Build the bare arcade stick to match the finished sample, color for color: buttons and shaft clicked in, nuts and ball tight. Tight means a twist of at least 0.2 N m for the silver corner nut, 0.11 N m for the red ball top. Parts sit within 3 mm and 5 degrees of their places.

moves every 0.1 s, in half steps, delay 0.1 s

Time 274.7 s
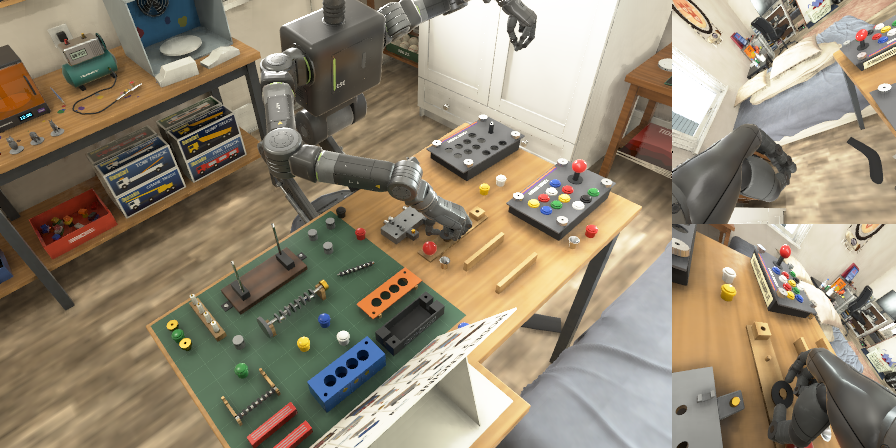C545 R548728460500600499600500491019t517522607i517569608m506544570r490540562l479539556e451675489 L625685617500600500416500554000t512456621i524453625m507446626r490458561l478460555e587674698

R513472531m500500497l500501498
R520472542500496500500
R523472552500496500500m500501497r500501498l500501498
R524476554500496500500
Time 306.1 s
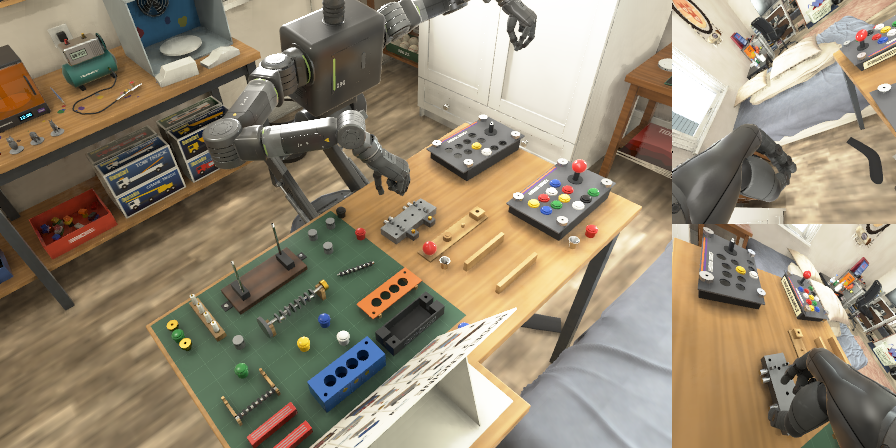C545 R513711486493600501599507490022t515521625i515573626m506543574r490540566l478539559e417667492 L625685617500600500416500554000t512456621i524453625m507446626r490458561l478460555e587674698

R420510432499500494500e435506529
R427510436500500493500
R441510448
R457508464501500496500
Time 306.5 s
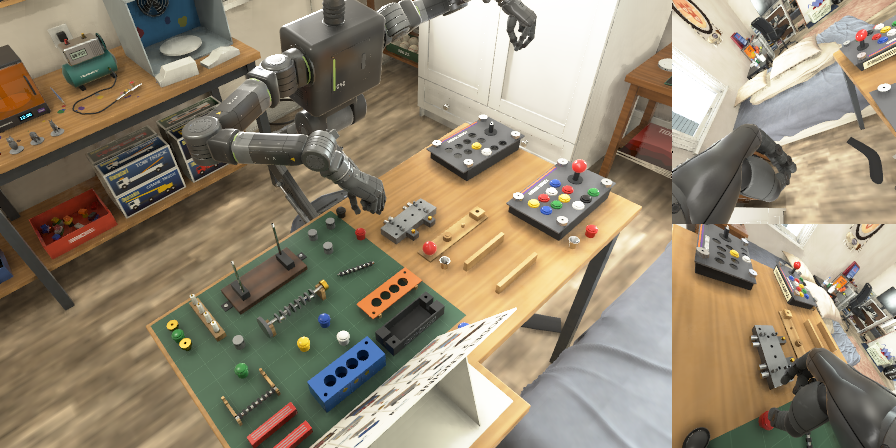C545 R498713472498600500600502490022t515521625i515573626m506543574r490540566l478539559e403668498 L625685617500600500416500554000t512456621i524453625m507446626r490458561l478460555e587675698

R474506478501500496500
R488502489499500497500
R497500498
hold
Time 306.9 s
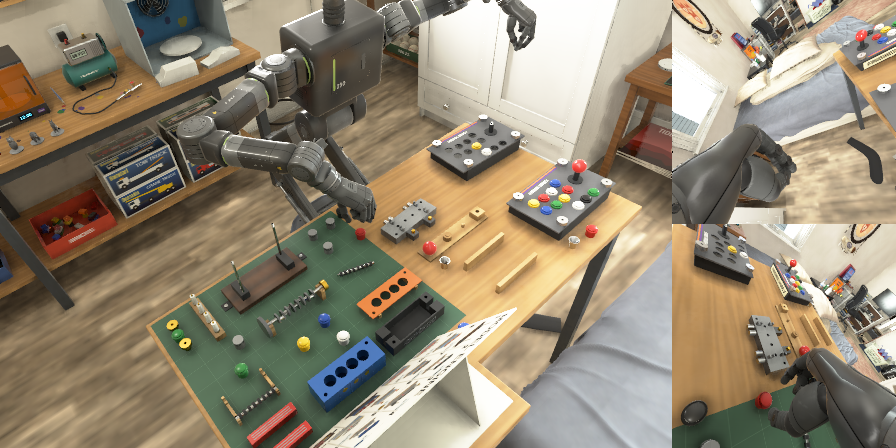C545 R493715468500600500600500490022t515521625i515573626m506543574r490540566l478539559e399668500 L625685617500600500416500554000t512456621i524453625m507446626r490458561l478460555e587675698

hold
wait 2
R500500500
R502502501
hold
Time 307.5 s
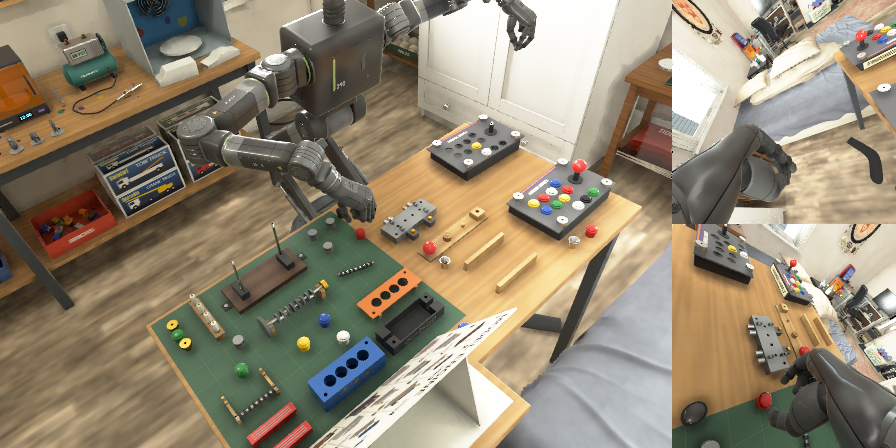C545 R493715468500600500600500490022t515521625i515573626m506543574r490540566l478539559e399668500 L625685617500600500416500554000t512456621i524453625m507446626r490458561l478460555e587674698

hold
hold
R498510499
R497522501
R496536502
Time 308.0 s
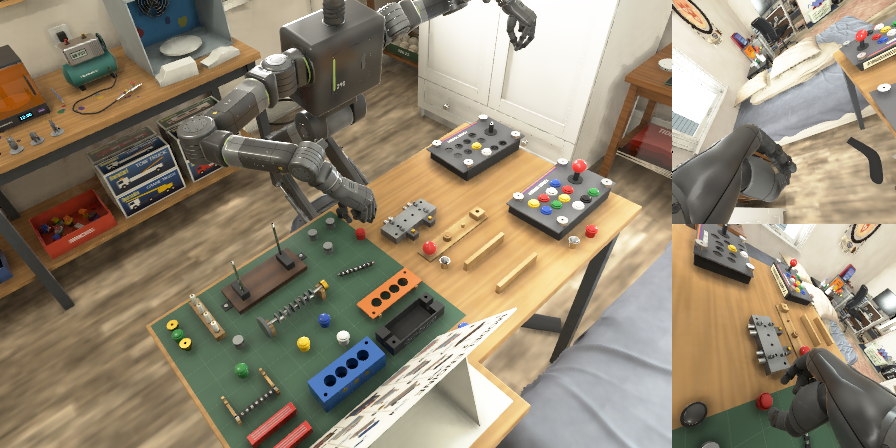C545 R493716468500600500600500490022t515521625i515573626m506543574r490540566l478539559e399669500 L625685617500600500416500554000t512456621i524453625m507446626r490458561l478460555e587674698

R498540503
R499538502
R500530500
R500518500
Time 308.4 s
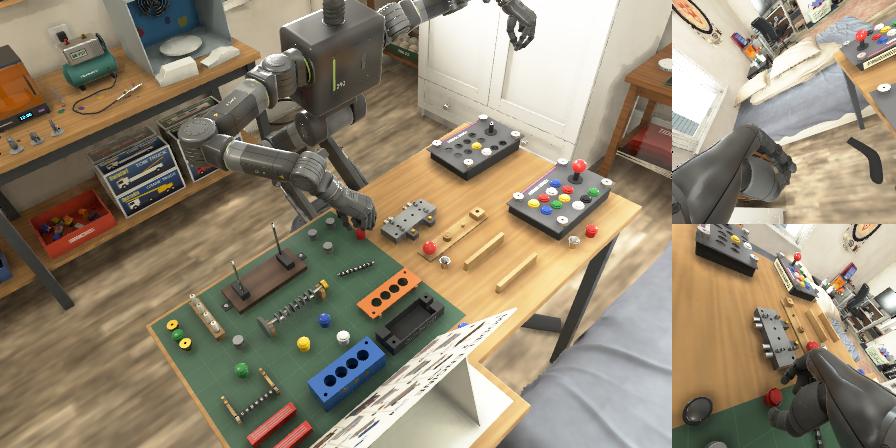C545 R493723469500600500600500490022t515521625i515573626m506543574r490540566l478539559e399670500 L625685617500600500416500554000t512456621i524453625m507446626r490458561l478460555e587675698

R500510500
hold
hold
hold
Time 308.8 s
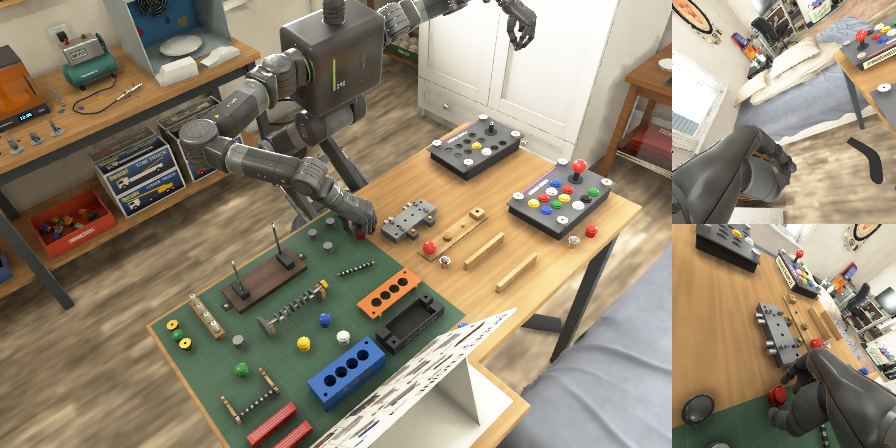C545 R493726469500600500600500490022t515521625i515573626m506543574r490540566l478539559e399671500 L625685617500600500416500554000t512456621i524453625m507446626r490458561l478460555e587675698

Rt500505500i500493500
hold
Rt500505500i500492499
Rt500505500i500492500
Rt500502500i500495500
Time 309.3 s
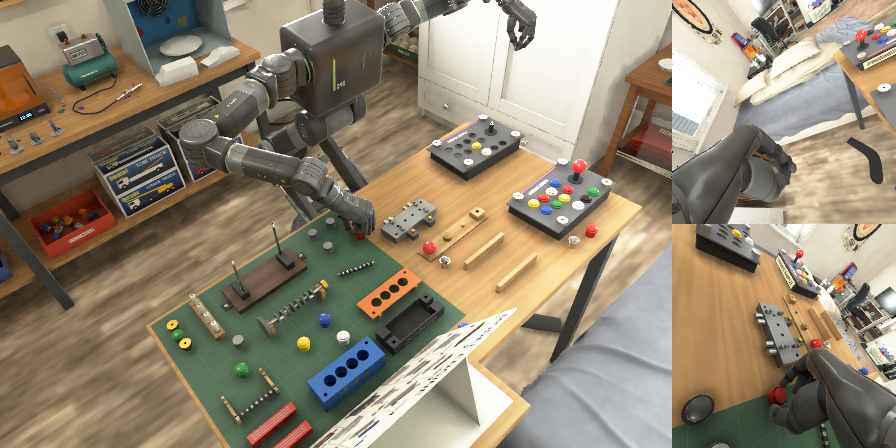C545 R493726469500600500600500490014t515525625i515566626m506543574r490540566l478539559e399671500 L625685617500600500416500554000t512456621i524453625m507446626r490458561l478460555e587675698

Rt500504499i500495499m500500499
R498500499t501508498i501493497m500500497r500500497l501501498
hold
R500492500t501511498i502491498m500500497r500500497l501501497
